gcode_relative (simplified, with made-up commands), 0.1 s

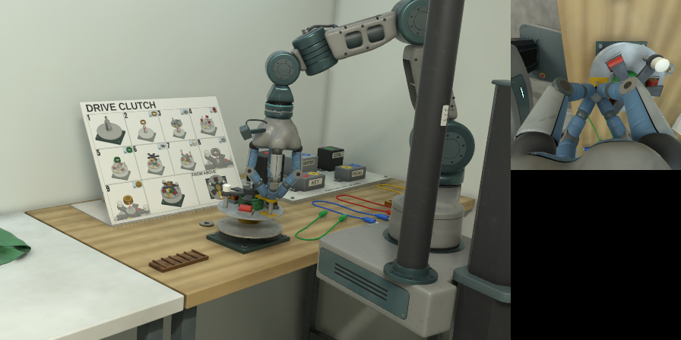R 340 168 951, 0 0 -100, 85 -53 0, 11, tips 0 -14 157, 15 0 156, 0 16 157, -15 0 157. Base. Camera -763 976 1315, 80 -55 -23, -55 -83 7

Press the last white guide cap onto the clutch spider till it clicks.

G91 G1 X0.0 Y0.4 Z-3.6 A0.0 B0.0 C0.0 S0.1
M100 (middle) 0.0 0.5 1.6
